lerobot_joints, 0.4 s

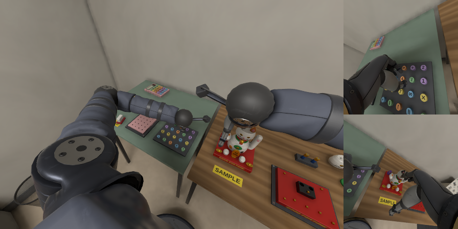R joints 107 5 -90 110 -110 95 -76, 433 85 270, 0 0 -100, 100 0 0, 96, tips 15 -12 123, 21 106 124, 4 106 125, -13 107 122, -28 104 102. L joints 66 62 -87 122 34 -91 107, 482 312 65, 1 2 -100, -73 -68 -2, 12, tips 15 -27 124, 15 -66 125, 6 -43 74, -10 -40 66, -21 -39 60. Torso joints 686. Base. Camera 111 56 601, 53 49 -69, 67 -74 0
{"right_j1.pos": 106.7, "right_j2.pos": 5.2, "right_j3.pos": -89.7, "right_j4.pos": 110.1, "right_j5.pos": -109.5, "right_j6.pos": 95.4, "right_j7.pos": -76.1, "right_grip.pos": 100, "right_thumb_x.pos": 14.9, "right_thumb_y.pos": -12.0, "right_thumb_z.pos": 123.1, "right_index_x.pos": 21.1, "right_index_y.pos": 105.6, "right_index_z.pos": 124.2, "right_middle_x.pos": 3.9, "right_middle_y.pos": 106.3, "right_middle_z.pos": 125.3, "right_ring_x.pos": -12.6, "right_ring_y.pos": 106.7, "right_ring_z.pos": 121.6, "right_little_x.pos": -28.2, "right_little_y.pos": 104.4, "right_little_z.pos": 102.2, "left_j1.pos": 66.1, "left_j2.pos": 61.7, "left_j3.pos": -87.4, "left_j4.pos": 121.6, "left_j5.pos": 33.7, "left_j6.pos": -91.2, "left_j7.pos": 107.2, "left_grip.pos": 13, "left_thumb_x.pos": 14.9, "left_thumb_y.pos": -27.3, "left_thumb_z.pos": 124.4, "left_index_x.pos": 15.3, "left_index_y.pos": -65.7, "left_index_z.pos": 125.3, "left_middle_x.pos": 6.3, "left_middle_y.pos": -43.5, "left_middle_z.pos": 74.3, "left_ring_x.pos": -10.0, "left_ring_y.pos": -40.4, "left_ring_z.pos": 65.9, "left_little_x.pos": -21.3, "left_little_y.pos": -39.3, "left_little_z.pos": 59.6, "t1.pos": 685.7, "forward.pos": 0.0, "left.pos": 0.0, "turn_left.pos": 0.0}

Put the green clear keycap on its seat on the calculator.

{"right_j1.pos": 106.8, "right_j2.pos": 5.2, "right_j3.pos": -89.7, "right_j4.pos": 110.1, "right_j5.pos": -109.5, "right_j6.pos": 95.4, "right_j7.pos": -76.1, "right_grip.pos": 100, "right_thumb_x.pos": 14.9, "right_thumb_y.pos": -12.0, "right_thumb_z.pos": 123.1, "right_index_x.pos": 21.1, "right_index_y.pos": 105.6, "right_index_z.pos": 124.3, "right_middle_x.pos": 3.9, "right_middle_y.pos": 106.3, "right_middle_z.pos": 125.3, "right_ring_x.pos": -12.6, "right_ring_y.pos": 106.7, "right_ring_z.pos": 121.6, "right_little_x.pos": -28.2, "right_little_y.pos": 104.3, "right_little_z.pos": 102.2, "left_j1.pos": 64.7, "left_j2.pos": 55.2, "left_j3.pos": -87.2, "left_j4.pos": 118.3, "left_j5.pos": 34.5, "left_j6.pos": -99.8, "left_j7.pos": 117.8, "left_grip.pos": 13, "left_thumb_x.pos": 14.8, "left_thumb_y.pos": -27.4, "left_thumb_z.pos": 124.0, "left_index_x.pos": 15.1, "left_index_y.pos": -66.1, "left_index_z.pos": 125.4, "left_middle_x.pos": 6.2, "left_middle_y.pos": -43.5, "left_middle_z.pos": 74.3, "left_ring_x.pos": -10.0, "left_ring_y.pos": -40.4, "left_ring_z.pos": 66.0, "left_little_x.pos": -21.0, "left_little_y.pos": -39.3, "left_little_z.pos": 59.7, "t1.pos": 685.2, "forward.pos": 0.0, "left.pos": 0.0, "turn_left.pos": 0.0}
